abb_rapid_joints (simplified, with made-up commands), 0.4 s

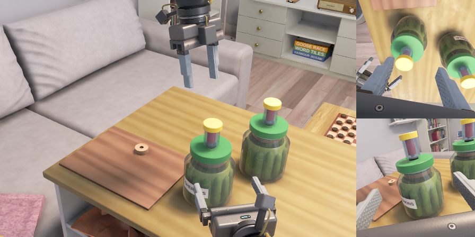R joints 53 31 -99 85 24 16 -120, 579 -17 884, 42 91 0, 91 -42 1, 110. L joints 110 17 -117 70 -64 32 -119, 644 160 1037, 2 -24 -97, 100 8 0, 64. Torso joints 745. Camera 132 -455 1429, 50 68 -53, 81 -58 2
T_ROB_R: MoveAbsJ [52.5,31.5,-98.6,84.9,24.2,15.5,-120.0], v10, fine, tool0;
T_ROB_R: g_MoveTo 109.9;
T_ROB_L: MoveAbsJ [109.6,17.3,-116.6,69.5,-64.2,31.8,-118.9], v10, fine, tool0;
T_ROB_L: g_MoveTo 63.9;
Set_torso [744.9];

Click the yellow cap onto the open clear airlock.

T_ROB_R: MoveAbsJ [52.5,31.4,-98.6,84.7,24.2,15.8,-120.1], v10, fine, tool0;
T_ROB_L: MoveAbsJ [109.8,17.7,-117.0,69.2,-64.3,32.2,-119.7], v20, fine, tool0;
